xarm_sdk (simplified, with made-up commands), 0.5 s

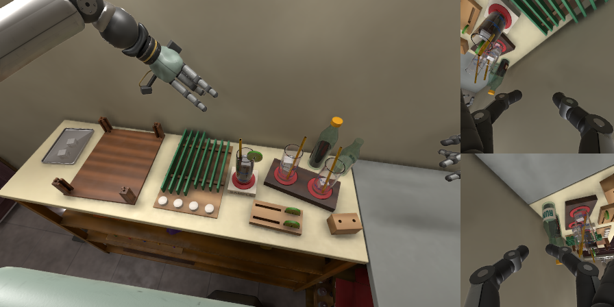R 602 -536 242, 35 60 -71, -87 50 -1, 23, tips 0 -21 145, 23 102 129, 0 20 147, -23 101 130. L 656 182 332, 30 -55 -78, 79 60 -11, 43, tips 0 31 145, 23 -103 129, 0 -30 146, -23 -102 129. Base. Head 8 52. Camera 130 9 719, 61 9 -79, 14 -99 0
right.set_servo_cartesian([602.5, -536.2, 241.7, -179.4, 44.4, -119.6])
right.set_gripper_position(156)
right.move_thumb(0.0, -21.2, 144.8)
right.move_index(23.0, 102.4, 129.0)
right.move_middle(0.0, 19.6, 146.7)
right.move_ring(-23.0, 101.3, 130.4)
left.set_servo_cartesian([656.2, 181.9, 331.8, -171.6, 38.3, 132.2])
left.set_gripper_position(291)
left.move_thumb(0.0, 31.3, 144.8)
left.move_index(23.0, -102.5, 129.3)
left.move_middle(0.0, -29.5, 146.5)
left.move_ring(-23.0, -102.2, 128.9)
base.move(0.0, 0.0, 0.0)
head.move(8.0, 52.0)

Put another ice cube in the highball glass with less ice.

right.set_servo_cartesian([602.6, -535.9, 241.6, -179.5, 44.3, -119.7])
right.set_gripper_position(159)
right.move_thumb(0.0, -22.1, 144.7)
right.move_index(23.0, 102.1, 129.2)
right.move_middle(0.0, 20.6, 146.8)
right.move_ring(-23.0, 102.9, 129.1)
left.set_servo_cartesian([658.4, 341.4, 327.0, -171.2, 36.7, 145.1])
left.set_gripper_position(292)
left.move_thumb(0.0, 30.8, 144.8)
left.move_index(23.0, -102.4, 129.4)
left.move_ring(-23.0, -102.2, 128.8)
base.move(0.1, -0.1, 0.0)
head.move(8.2, 52.0)
